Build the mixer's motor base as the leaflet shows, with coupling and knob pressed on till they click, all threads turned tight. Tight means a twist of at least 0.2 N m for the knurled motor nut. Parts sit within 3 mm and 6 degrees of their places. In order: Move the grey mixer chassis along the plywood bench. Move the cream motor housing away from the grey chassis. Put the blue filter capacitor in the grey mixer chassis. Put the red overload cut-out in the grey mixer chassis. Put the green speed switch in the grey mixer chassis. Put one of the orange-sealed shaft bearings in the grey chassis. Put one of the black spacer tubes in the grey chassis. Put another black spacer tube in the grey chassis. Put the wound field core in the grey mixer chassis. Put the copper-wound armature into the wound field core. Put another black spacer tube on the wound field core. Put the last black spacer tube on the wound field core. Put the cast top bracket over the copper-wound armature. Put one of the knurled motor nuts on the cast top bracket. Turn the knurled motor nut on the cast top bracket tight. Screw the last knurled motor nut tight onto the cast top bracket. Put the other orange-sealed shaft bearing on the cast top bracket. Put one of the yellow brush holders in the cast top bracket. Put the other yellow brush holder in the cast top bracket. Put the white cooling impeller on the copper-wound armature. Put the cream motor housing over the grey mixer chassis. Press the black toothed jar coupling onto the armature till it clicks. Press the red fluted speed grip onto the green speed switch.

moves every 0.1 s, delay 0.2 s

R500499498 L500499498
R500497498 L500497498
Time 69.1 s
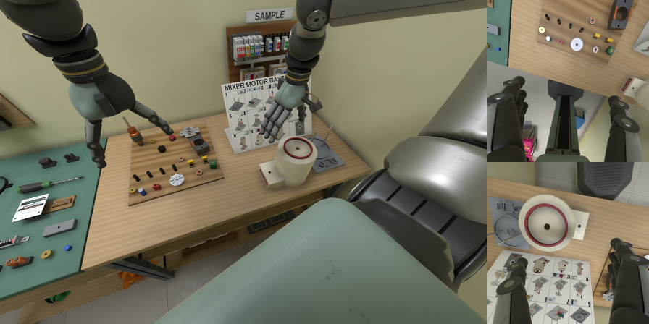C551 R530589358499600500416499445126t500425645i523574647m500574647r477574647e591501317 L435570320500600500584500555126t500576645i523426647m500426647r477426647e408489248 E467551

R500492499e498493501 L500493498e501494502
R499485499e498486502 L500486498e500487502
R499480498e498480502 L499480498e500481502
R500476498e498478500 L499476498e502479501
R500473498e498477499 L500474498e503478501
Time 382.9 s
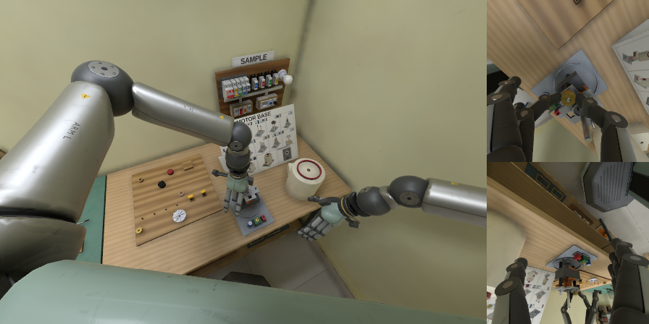C551 R557657311455588517464500407126t500425645i523574647m500574647r477574646e637556254 L492655332499600500528500596020t500520644i523421644m500483646r477421644e430544328 E507551

L499500498500449500500t500501500m500500499
L498499499501449500500t500501500
L498499499501449500500e497510500
L499499499500449500500t500499500i500479486m500500501r500479486
L499500499500450500500t500496500m500502501
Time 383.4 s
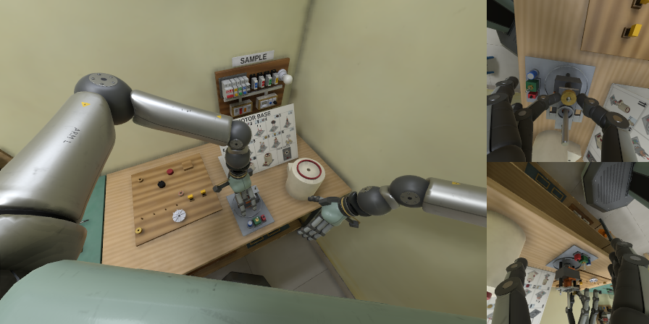C551 R557656311455588517464500407126t500425645i523574647m500574647r477574646e637556254 L492655332500600500444500583023t500523645i523418643m500482645r477418643e427549328 E507551

L499500499501455500500t500496499i500485490m500505499r500485490
L499499499500483500500t500491497i500501501m500513495r500501501
L499499499500514499500t500488496i500506505m500518493r500506505
L499499499500536500500t500488496i500506505r500506505e503490502
L499499499500546500500t500488496i500506505r500506505
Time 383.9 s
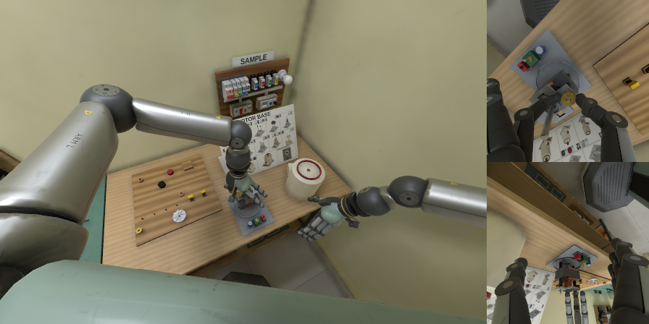C551 R557657311455588517464500407126t500425645i523574647m500574647r477574646e637556254 L492656332500600499407500536019t500520644i523401632m500484646r477401632e425555328 E507551

L499499499500549500500i500507505r500507505
L499499499500551500500e506487500
L500499499500551500500
L500498499500550500500i500504503m500517493r500504502
L500499499500551500500i500505503r500504502
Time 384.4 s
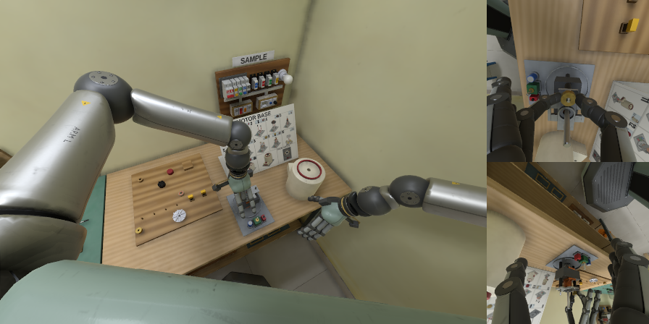C551 R557656311455588517464500407126t500425645i523574647m500574647r477574646e638556254 L492655332500600500468500595018t500519644i523411640m500484646r477411640e428548328 E507551

L500499499500546500500t500491497i500503502m500513495e507488500
L500498499500518500500t500497499i500499499m500505499r500499499
L500499499500486500500t500501500i500496498m500499500r500497498
L500499499500464499500
L499499499500453499500t500501500
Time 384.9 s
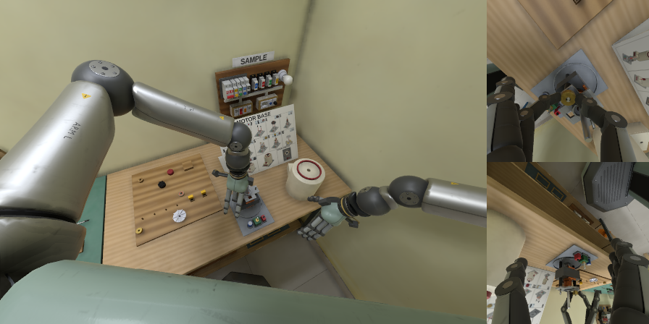C551 R557657311455588517464500407126t500425645i523574647m500574647r477574646e637556254 L492656332499600500528500596019t500520644i523414641m500483646r477414641e430544328 E507551

L498500499500450500500t500501500m500500499r500499500e497512500
L498500499500449500500t500501500
L499499498501449500500m500499500
L499499499501450500500t500499500i500487489m500500501r500486489
L499500499500450500500t500499500m500499501e498511500
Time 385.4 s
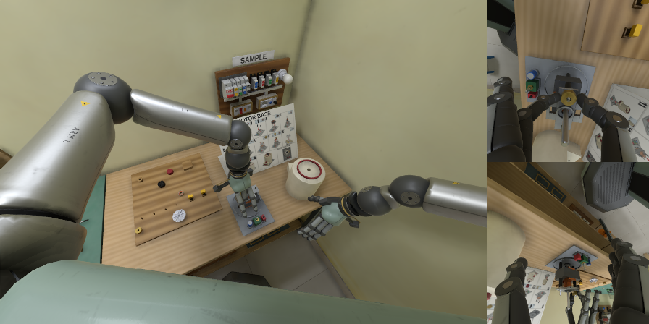C551 R557656311455588517464500407126t500425645i523574647m500574647r477574646e637556254 L492655332500600500444500583023t500522645i523411640m500482646r477411640e427549328 E507551

L499499499500455500500t500495498i500491493m500506498r500491493
L498499499500483500500t500490497i500502502m500514495r500502502
L499500499500514500500t500487496i500506505m500518493r500506505
L499499499500536500500i500506505r500507505e504490501
L499499499500546500500i500506505r500507505
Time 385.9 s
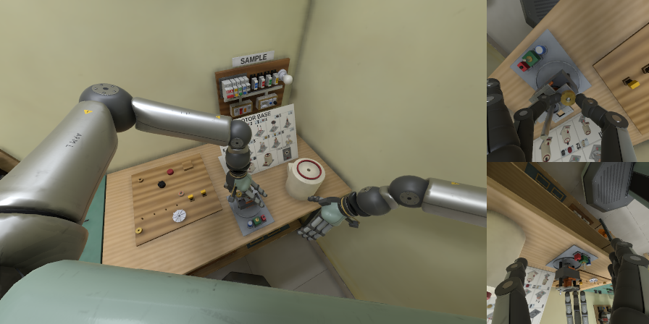C551 R557657311455588517464500407126t500425645i523574647m500574647r477574646e637556254 L492655332500600500407500536019t500520644i523401633m500483645r477401632e425554328 E507551

L499499499500550500500i500507505r500507505
L499499499500551500500i500505504r500507504
L499499499500551500500r500507504e506488500
L500499499499550500500r500506503
L500499499499550500500r500507503
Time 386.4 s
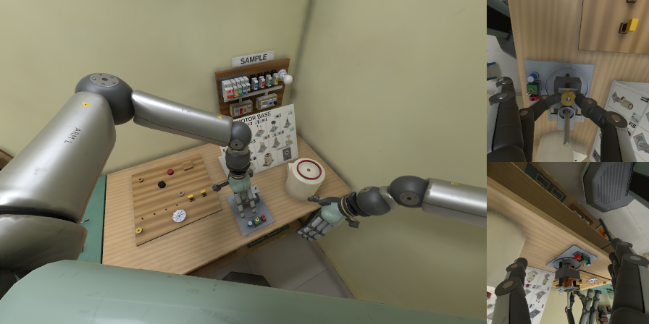C551 R557657311455588517464500407126t500425645i523574647m500574647r477574646e637556254 L492656332500600500468500595018t500519644i523411640m500484645r477412640e427549328 E507551

L500499499500545499500t500491497m500512495r500504502e507487499
L500499499500518499500t500497499m500504499r500499500
L500499499500486500500t500501500m500499500r500496498
L500499498500464500500
L499499498501454500500t500501500r500498499
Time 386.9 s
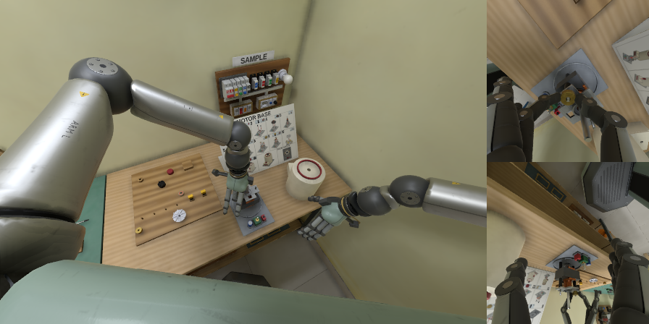C551 R557656311455588517464500407126t500425645i523574647m500574647r477574646e638556254 L492655332500600500528500596019t500520644i523411640m500483646r477417643e430543328 E507551

L498500499501449500500t500501500m500500499
L497500499500448500500
L498499499500449500500m500499500e495511501
L499499499500449500500t500499500i500487489m500499501r500483488
L499500499501450500500t500501500
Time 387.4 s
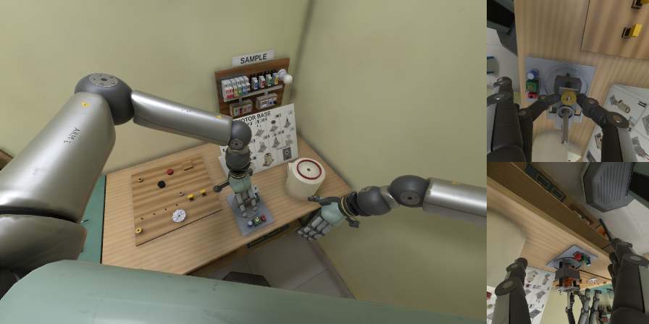C551 R557656311455588517464500407126t500425645i523574647m500574647r477574646e637556254 L492655332500600500444500583023t500522645i523411640m500482645r477414641e427550328 E507551

L499500499501453500500t500495499i500491493m500505499r500489491
L499499499500471500500t500490497i500502502m500513496r500501500e500503500
L499499499500490499500t500487495i500506505m500518493r500506505
Lt500488496i500506505r500506505
L499499499500500500500i500506505r500506505
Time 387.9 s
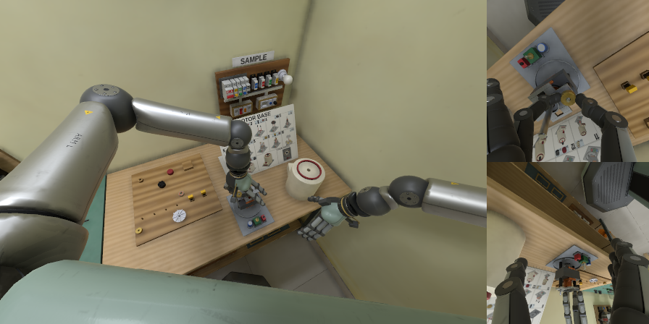C551 R557657311455588517464500407126t500425645i523574647m500574647r477574646e637556254 L492655332500600500403500524019t500520644i523401632m500483645r477402632e425555328 E507551

Li500507505r500507505
L499499499500502500500i500505504r500507504
L499499499500512500500i500503502r500506504
L499499499500525500500r500506504
L499499499500538500500r500506503
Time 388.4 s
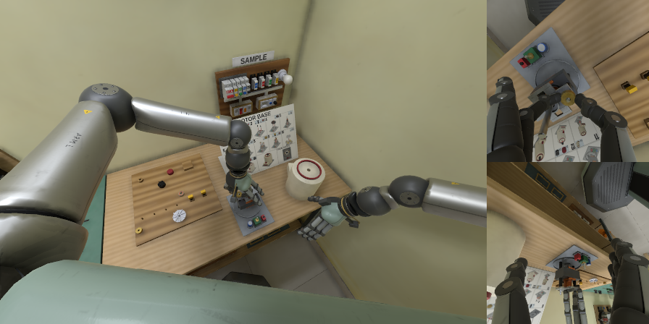C551 R557657311455588517464500407126t500425645i523574647m500574647r477574646e637556254 L492655332500600499404500527018t500519644i523411640m500484645r477412640e425554328 E507551

L499499499500546500500i500501500r500503502
L499499499500549500500e504488501
L499499499500550500500i500503502r500502501
L500499499500550500500i500505503r500500499
L500499499500550500500
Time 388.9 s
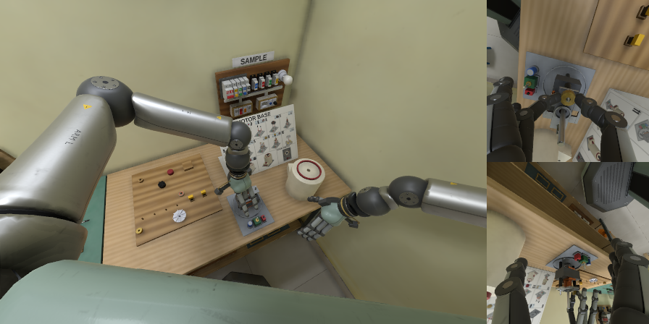C551 R557657311455588517464500407126t500425645i523574647m500574647r477574646e637557254 L492656332500600500451500587018t500519644i523413641m500484645r477416643e427551328 E507551

L500499499500551500500i500502501r500501500e506486500
L500499499500545500500t500491497m500512495r500503501
L500499499500517500500t500497499m500504499r500501501
L500499498500486500500t500501500m500500501r500499500
L499499498500465499500i500499500m500499500
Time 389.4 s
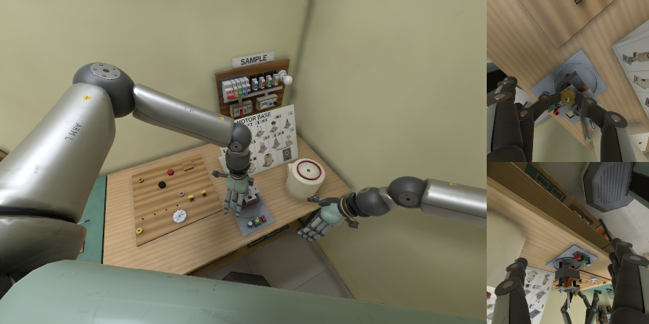C551 R557657311455588517464500407126t500425645i523574647m500574647r477574646e637556255 L492656332499600500533500594018t500519644i523416643m500483645r477419643e430545328 E507551

L499499499500453499500t500501500e494510500
L498499499500449500500t500501500m500500499
L498499499500449500500
L498499499500449500500
L499500499500450500500t500501500i500482486m500499501r500480486
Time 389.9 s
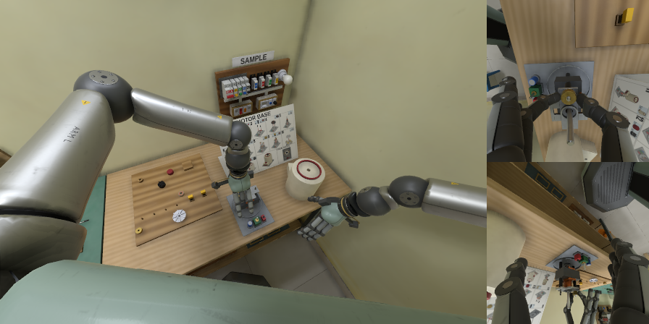C551 R557657311455588517464500407126t500425645i523574647m500574647r477574646e637556254 L492655332500600500461500592023t500522645i523415643m500482646r477417643e427548328 E507551

L499500499501450500500t500500501m500498501e498510500
L499500499501455500500t500495499i500487489m500506499r500487490
L499499499500483500500t500490497i500497497m500514495r500501500
L499499499500514500500t500487495i500503502m500519493r500506505
L499499499500535500500i500504503m500517493r500506505
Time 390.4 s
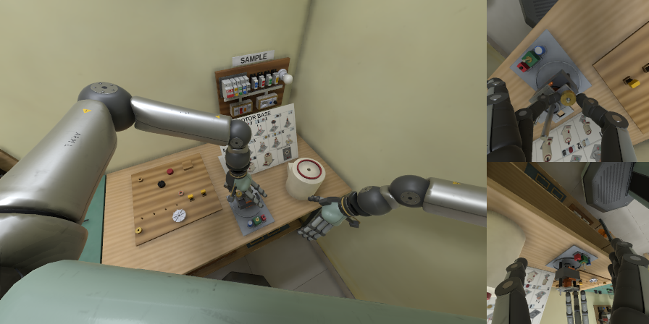C551 R557656311455588517464500407126t500425645i523574647m500574647r477574646e638556254 L492655332500600500405500531021t500521645i523403634m500483646r477400631e425554328 E507551

L499498499500547500500t500488496i500503502m500517493r500507505e504487501
L499498499500551500500i500501501r500507505
L500499499500550500500r500507504
L500498499500550500500i500499499r500507504
L500498499500550500500r500506504e507486500
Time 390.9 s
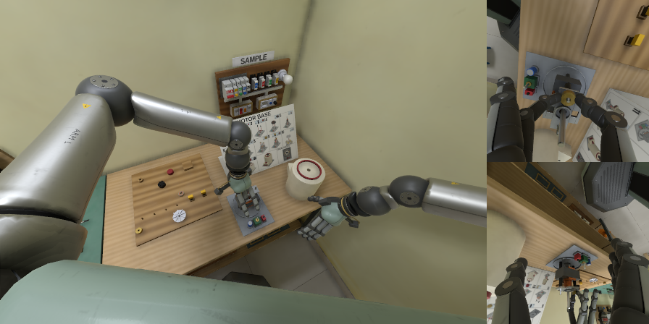C551 R557657311455588517464500407126t500425645i523574647m500574647r477574646e638556254 L492656332500600500451500587018t500519644i523411640m500484645r477410639e427550328 E507551

L500499499499551500500r500507504
L500498499500546500500t500491497i500501501m500513495r500504502
L500498499500517500500t500497499i500501501m500504499r500499499
L500498499500486500500t500501500i500501500m500499500r500496497
L500499498500465499500
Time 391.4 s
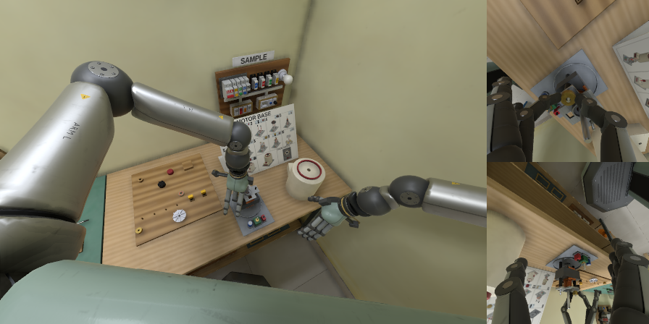C551 R557656311455588517464500407126t500425645i523574647m500574647r477574646e638556254 L492655332500600500533500594018t500519644i523411640m500484646r477419644e430544328 E507551

L499499498501454499500t500501500i500499499e497509500
L498500499500450500500t500501500i500497498m500500499
L498499499500449500500t500501500i500497498m500499500r500499500
L498500499500449500500m500499500
L499499499500449500500t500499500i500482487m500499501r500483488
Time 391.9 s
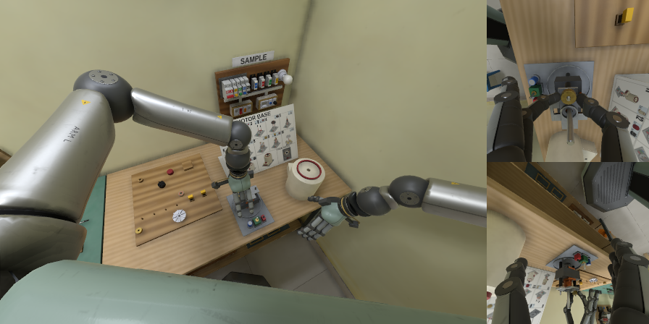C551 R557657311455588517464500407126t500425645i523574647m500574647r477574646e637556254 L492655332500600500462500592023t500522645i523415643m500482646r477415641e427548328 E507551

L499500499500449500500t500499500e498510500
L499499499501455500500t500495498i500486489m500506498r500489492
L499499499501483500500t500490497i500497498m500514495r500502502
L499499498500514500500t500487496i500504503m500518493r500506505
L499499499500536500500i500507505r500506505
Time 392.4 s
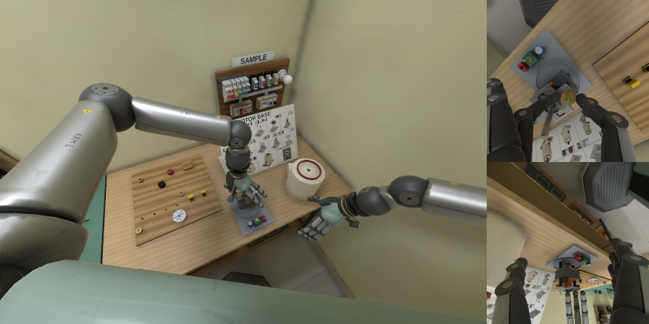C551 R557657311455588517464500407126t500425645i523574647m500574647r477574646e637556254 L492655332500600500405500531020t500521644i523401632m500482646r477399631e425554328 E507551

L499499499500546500500i500506505m500517493r500506505
L499499499500549500500i500507505m500517494r500507505e505486501
L500499499499551500500i500507504r500505503
L500499499500551500500i500505503r500503502
L499499499500551500500i500505503
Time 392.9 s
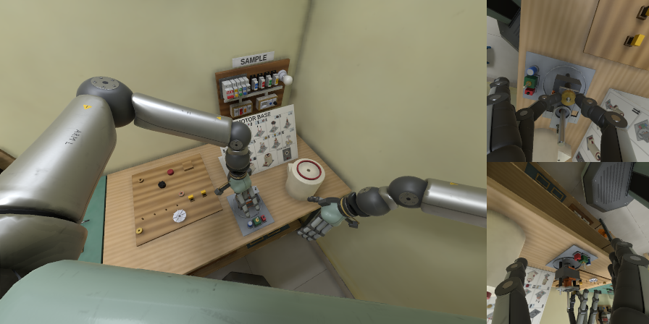C551 R557658311455588517464500407126t500425645i523574647m500574647r477574646e637557255 L492657332500600500450500587018t500520644i523410639m500484646r477410640e427552328 E507551

L500499499500550500500t500488496i500506503
L500499499500545500500t500491497i500504502m500513495r500498499e507488499
L500499499500518500500t500497499i500499499m500505498r500499500
L499499498500487500500t500501500i500496498m500501500r500501500
L498499499500465500500i500496498m500500499
